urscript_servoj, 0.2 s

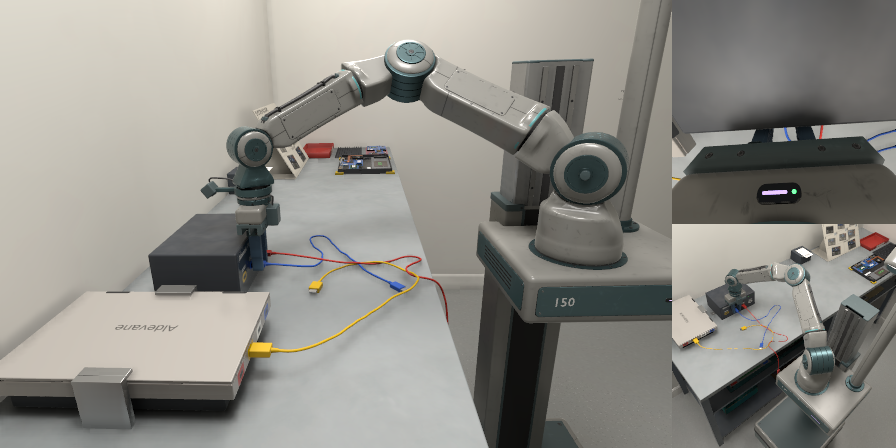R joints -57 -60 -125 80 -50 66 31, 40 -605 47, 1 0 -100, -100 4 -1, 27. Torso joints 532. Base. Camera 841 -433 398, -94 -2 -33, -1 100 -3
servoj([-1.0014, -1.0518, -2.1866, 1.3978, -0.8751, 1.1477, 0.5453])
rq_move(193)
set_torso([0.532])
set_base([0.000, 0.000, 0.0000])

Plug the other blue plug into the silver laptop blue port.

servoj([-0.9965, -1.0363, -2.1774, 1.4024, -0.8658, 1.1590, 0.5445])
